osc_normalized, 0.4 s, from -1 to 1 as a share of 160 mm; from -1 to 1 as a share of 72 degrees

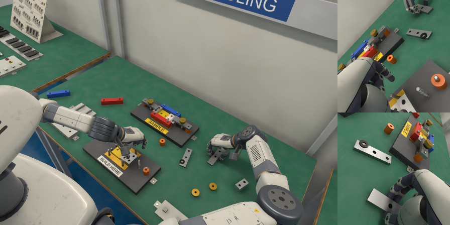R 616 -296 15, -1 0 -100, 28 96 0, 22, tips 15 28 125, 24 65 125, 6 65 125, -10 40 66, -21 39 59. L 454 0 78, 1 0 -100, -90 44 -1, 39, tips 15 -10 124, 15 -84 126, 6 -44 69, -10 -41 61, -21 -39 56. Base. Camera -2 -305 832, 66 26 -70, 40 -92 4

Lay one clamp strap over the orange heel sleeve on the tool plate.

[-0.034, 0.039, 0.151, -0.003, -0.005, -0.034, 0.89, 0.011, 0.087, -0.043, -0.004, -0.044, -0.021, -0.006, -0.037, -0.021, 0.000, 0.000, -0.023, 0.006, 0.007, -0.017, 0.303, -0.132, 0.035, 0.000, 0.003, -0.350, 0.21, -0.001, -0.010, 0.000, 0.000, 0.000, 0.000, 0.000, 0.007, 0.016, 0.000, -0.004, 0.030, -0.002, -0.004, 0.006, 0.000, 0.000, 0.000]
